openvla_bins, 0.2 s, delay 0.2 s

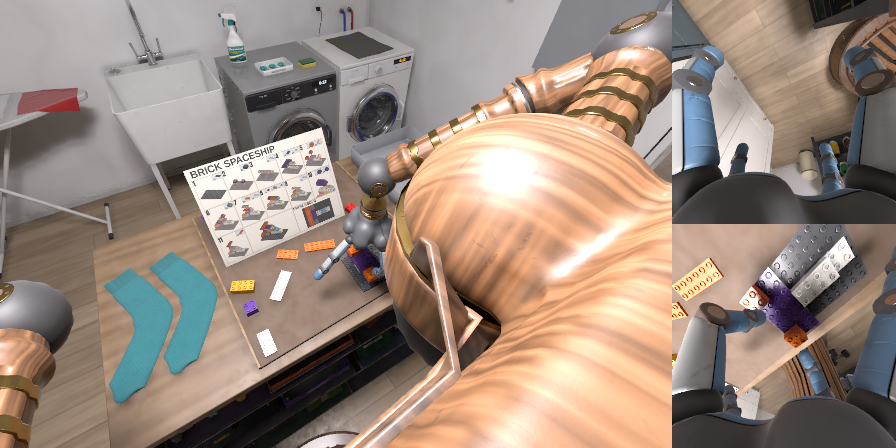R 83 89 853, -1 66 76, 49 66 -57, 76, tips 0 -47 179, 146 0 158, 0 48 179, -146 0 157. L -706 476 377, 0 66 75, 65 -57 51, 195, tips 0 110 179, 110 0 179, 0 -110 179, -110 0 179. Base. Head -50 48. Camera 1665, 0 -66 -75

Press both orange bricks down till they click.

126 127 132 126 128 128 101 128 128 128 128 128 128 128 128 128 128 128 128 128 128 128 128 128 128 255 128 128 128 128 128 128 128 128 128 128 128 128 128 128 128 128 128
